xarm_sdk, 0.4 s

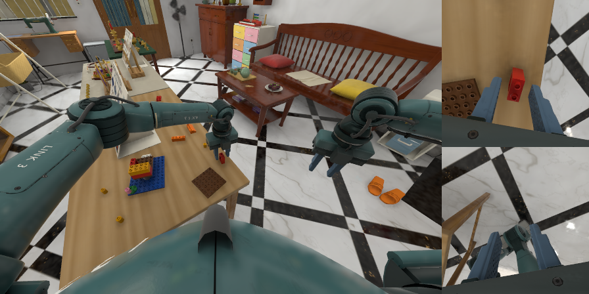R 358 -307 145, 0 0 -100, -45 -89 0, 39. L 511 -17 42, 0 -1 -100, 35 -94 1, 38. Base. Head -1 46. Camera 110 -2 507, 69 -2 -72, -3 -100 0
right.set_servo_cartesian([357.8, -307.3, 145.3, 179.8, 0.2, -26.6])
right.set_gripper_position(298)
left.set_servo_cartesian([511.1, -17.1, 41.7, 179.5, 0.1, 20.3])
left.set_gripper_position(290)
base.move(0.0, 0.0, 0.0)
head.move(-1.5, 46.0)

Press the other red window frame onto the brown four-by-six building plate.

right.set_servo_cartesian([357.9, -307.3, 145.3, 179.8, 0.2, -26.6])
left.set_servo_cartesian([511.3, -17.1, 31.1, 179.4, 0.0, 20.4])
base.move(0.1, -0.1, 0.0)
